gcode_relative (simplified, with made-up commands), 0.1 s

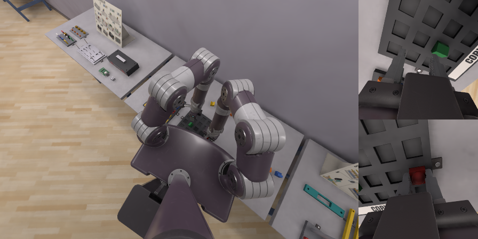R 260 -62 37, 1 0 -100, -20 -98 0, 29. L 342 94 72, 0 0 -100, -100 -5 0, 48. Base. Camera -7 27 886, 32 17 -93, 47 -88 0

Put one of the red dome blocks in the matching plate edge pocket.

T1 G91 G1 X0.0 Y-0.1 Z-2.5 A0.0 B0.0 C0.0 S17.2
